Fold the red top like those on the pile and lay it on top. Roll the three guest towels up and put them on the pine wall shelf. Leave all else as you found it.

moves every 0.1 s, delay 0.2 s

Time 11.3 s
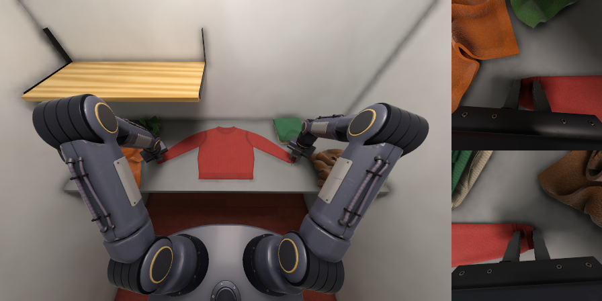C552 R588662362500600500575500434014e580551304 L408661364476593529576500565014e431544302 E500552

R497501501500500500494 L502502501500500501495
R498502501 L502502500
R497502502 L503502501
hold
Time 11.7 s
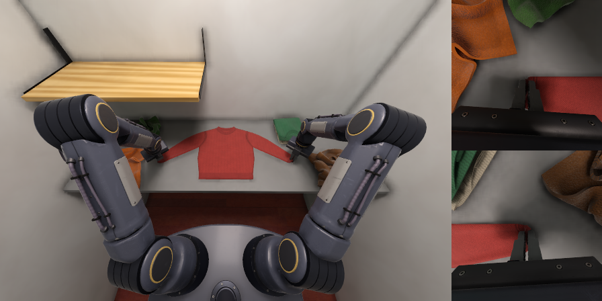C552 R588662363500600500575500434004e580551305 L409661365475592529576500565005e432544302 E500552

L502502500
hold
hold
hold
R497496500 L502497500
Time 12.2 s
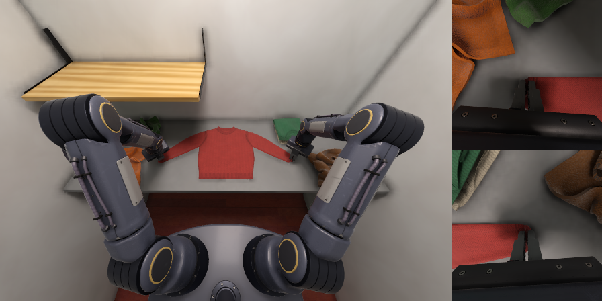C552 R587662364500600500575500434004e579551305 L409661365475592529576500565005e432544303 E500552

R496491501 L503491501
R496487502 L503487502
R497486501 L503486501
R498491500 L502491500
R499496500
